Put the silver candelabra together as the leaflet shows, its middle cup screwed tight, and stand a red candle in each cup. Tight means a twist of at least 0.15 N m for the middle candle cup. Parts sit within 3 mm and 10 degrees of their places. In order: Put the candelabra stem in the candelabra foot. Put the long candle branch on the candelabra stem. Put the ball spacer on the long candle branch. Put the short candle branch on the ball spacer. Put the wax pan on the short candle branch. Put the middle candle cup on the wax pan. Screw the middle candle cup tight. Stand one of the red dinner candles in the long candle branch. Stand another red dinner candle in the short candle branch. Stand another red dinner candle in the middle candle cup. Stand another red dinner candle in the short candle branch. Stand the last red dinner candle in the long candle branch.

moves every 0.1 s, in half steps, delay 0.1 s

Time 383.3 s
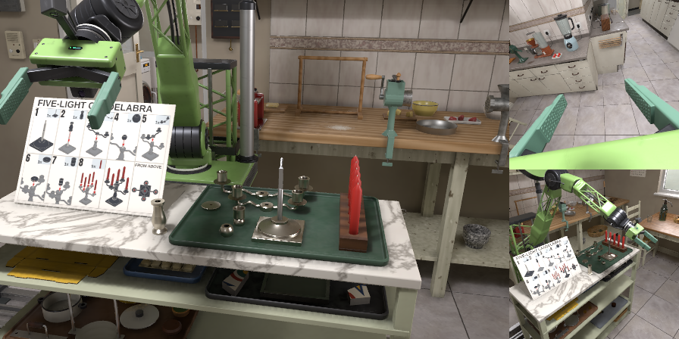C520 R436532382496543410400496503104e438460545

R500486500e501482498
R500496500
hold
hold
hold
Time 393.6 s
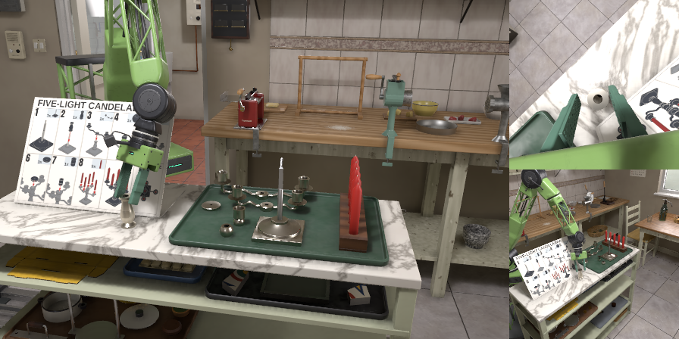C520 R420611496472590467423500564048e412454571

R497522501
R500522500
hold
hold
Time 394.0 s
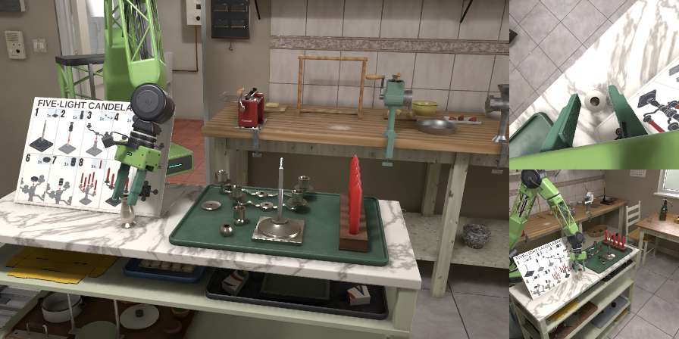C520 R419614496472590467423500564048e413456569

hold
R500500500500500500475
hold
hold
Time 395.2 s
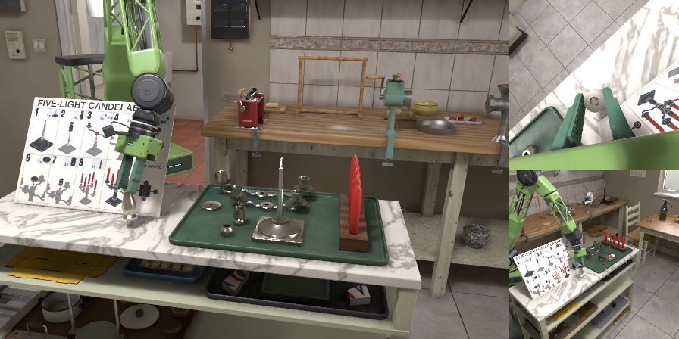C520 R422606495477589460420506559030e411453575

R559454490489468491500
R560466491491468492500
R560472491493468493500
R558474492493468493500
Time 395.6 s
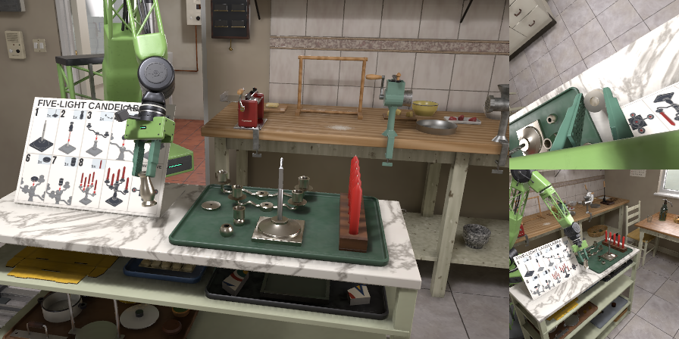C520 R435596493494586450409515538030e409448584

R555474492493468493500
R551476495495470492500
R548476495497470493500
R549476494496470495500
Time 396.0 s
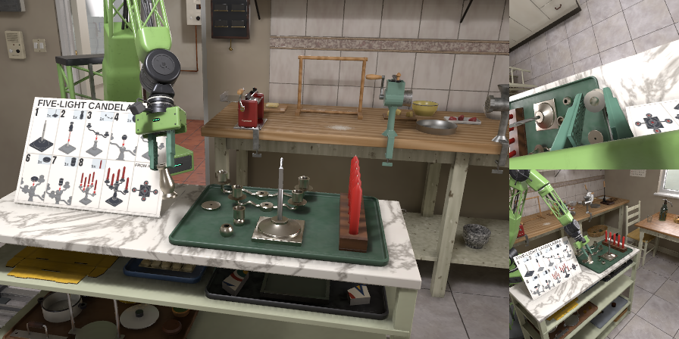C520 R447591492510584447403521515030e408446588

R548476495498470496500
R547476497498470496500
R545478496498470496500
R546478494498470496500
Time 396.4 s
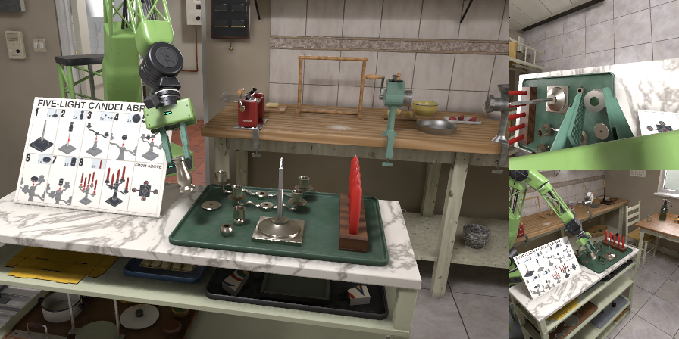C520 R457586491525582449403524491030e407446589

R545476496498470499500
R544476498500470500500
R544478498499470502500
R543480499499472502500
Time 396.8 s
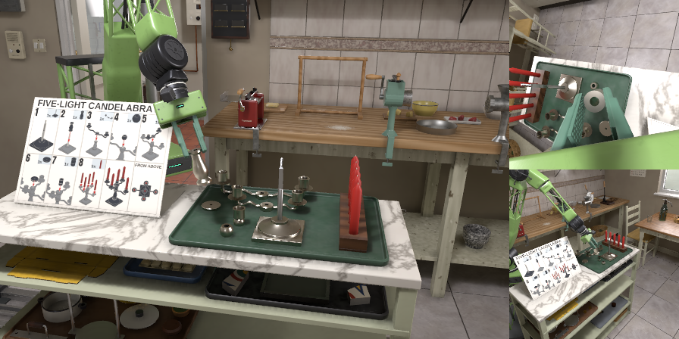C520 R468581490537582456409523466030e408446589

R545478500499472502500
R543476499498470503500
R544478498498470503500
R544478498500470504500
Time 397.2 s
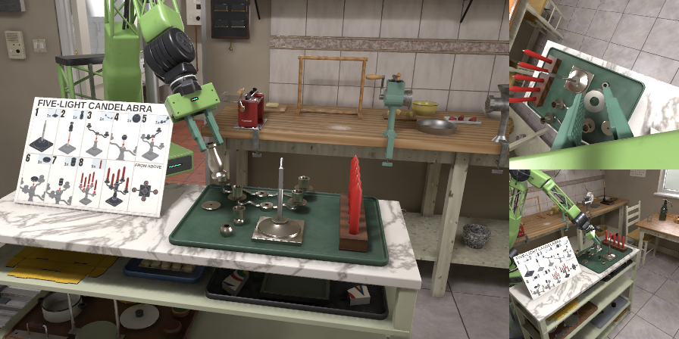C520 R478577490544583465418521446030e410447588

R543478499498472506500
R543478499497472508500
R546476499497470508500
R547478497496470510500
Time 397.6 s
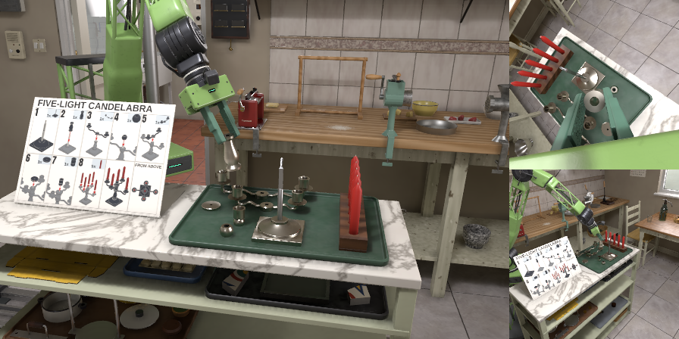C520 R487572490546585472429516431030e412448587

R549476498495472511500
R552472497495472511500
R557470496495472511500
R560470496492472512500
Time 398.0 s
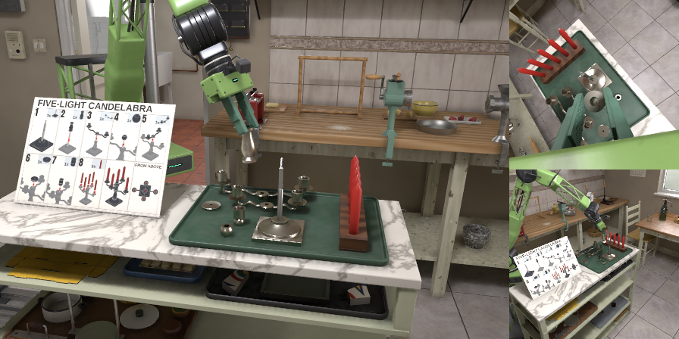C520 R498567489543588480445508417030e417450585

R555474495494476510500
R545478496494482506500
R527484496496490502500
R510492499
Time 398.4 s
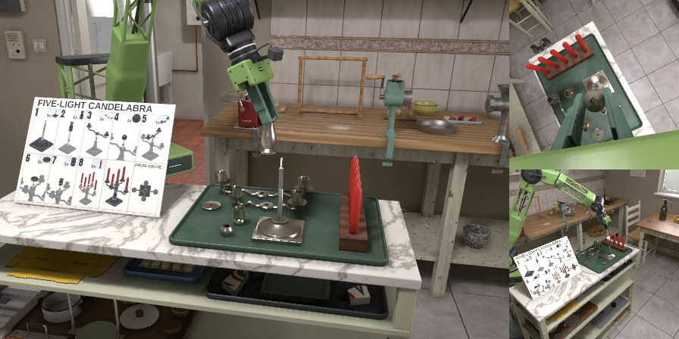C520 R509561488540590483460500409030e423452583

hold
hold
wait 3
R522504495
R540508493
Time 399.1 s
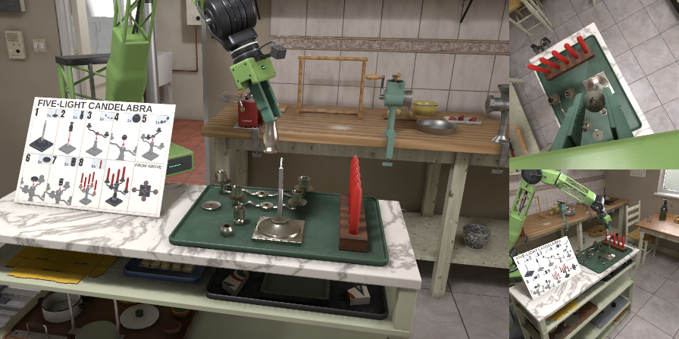C520 R510561488540590482460500408030e425453582

R532514494
R513514499
R503524499
R500540500
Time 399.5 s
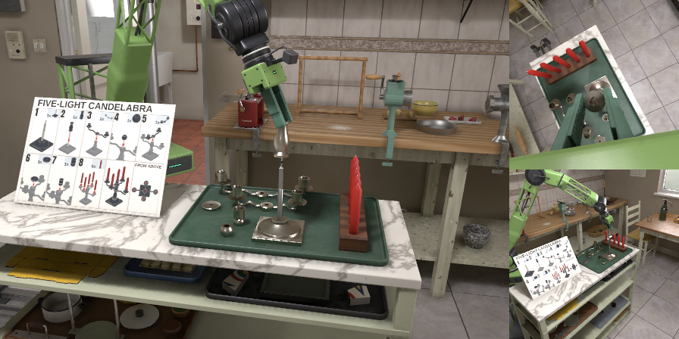C520 R516564487540590482460500408030e428455580

R499538502
R500532500
R500542500
R500558500
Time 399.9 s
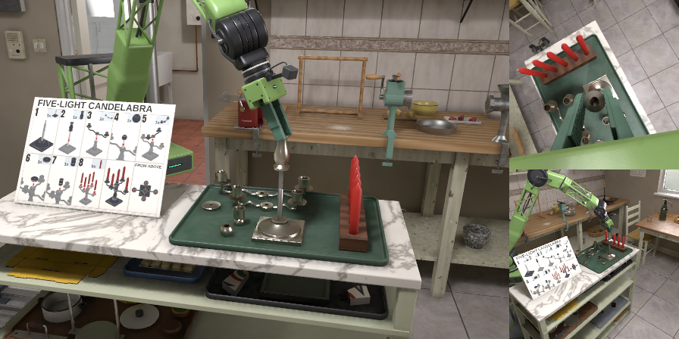C520 R516573487540590483460500408030e431458577

R500566500
R500566500
R498564499
R498564499
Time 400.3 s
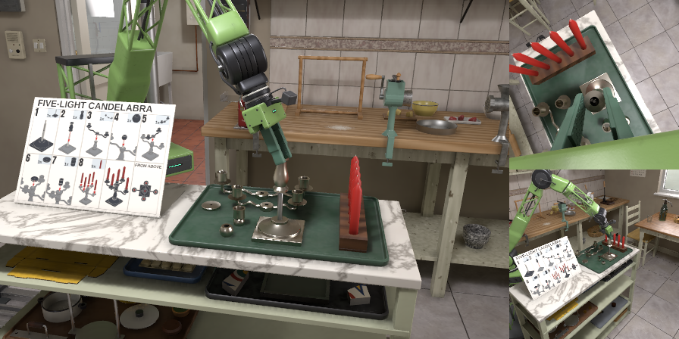C520 R516586487540590482460500408030e434461572

R500566500
R500562500
R498542499
R498520499
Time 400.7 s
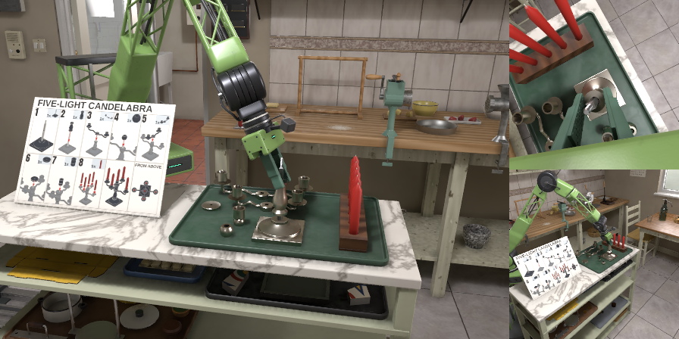C520 R516602487540590483460500408030e439467566

R500504500
R500502500
hold
hold
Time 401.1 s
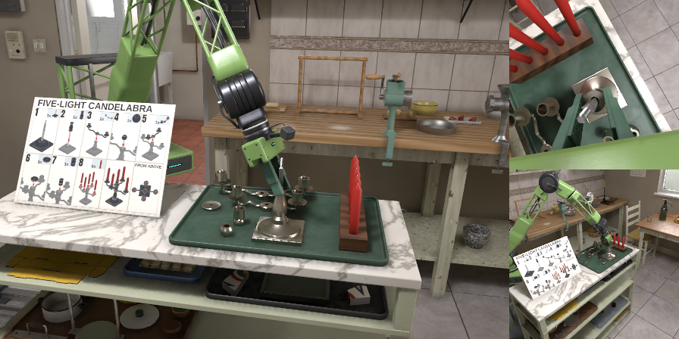C520 R516603487540590482460500408030e439467565

R498502499499500502521
hold
hold
hold
hold
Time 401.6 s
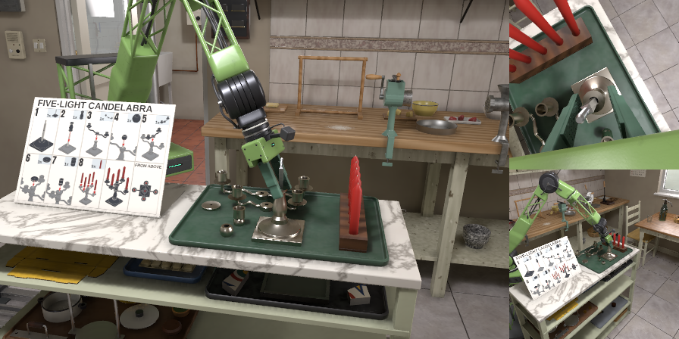C520 R516603487540590482460499408051e440467565

hold
R495488504
R483466508
R471444519
